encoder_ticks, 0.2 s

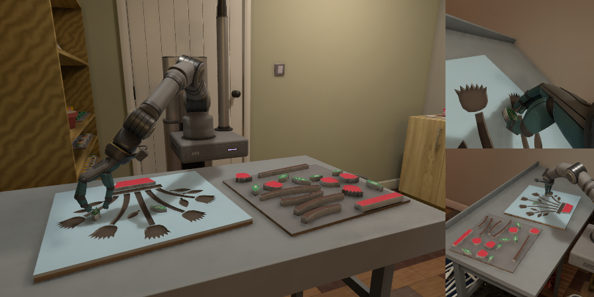R joints 16 58 -24 67 -22 33 76, 547 -372 46, 9 -6 -99, 12 -99 7, 22, tips 12 21 105, 18 57 105, 4 56 105. Torso joints 524. Base. Camera 1215 -286 329, -92 31 -24, 33 94 -2
2232,2713,1776,2807,1799,2419,2916,22,12,21,105,18,57,105,4,56,105,524,0,0,2048

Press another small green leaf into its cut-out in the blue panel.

2254,2724,1816,2751,1817,2511,2856,22,12,21,105,18,57,105,4,57,105,524,0,0,2048
